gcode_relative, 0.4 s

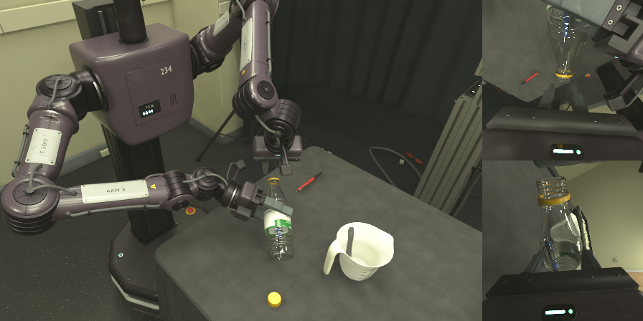R 576 43 119, 79 52 -32, 41 -5 91, 61. L 480 110 177, -25 23 -94, -67 -74 0, 30. Camera 908 -419 743, -56 54 -62, 69 72 1

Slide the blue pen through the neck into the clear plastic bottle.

T1 G91 G1 X-7.4 Y-6.7 Z0.1 A4.7 B2.9 C-2.1 S57.3
T2 G91 G1 X-6.1 Y4.6 Z36.5 A-2.0 B-2.1 C0.0 S56.1
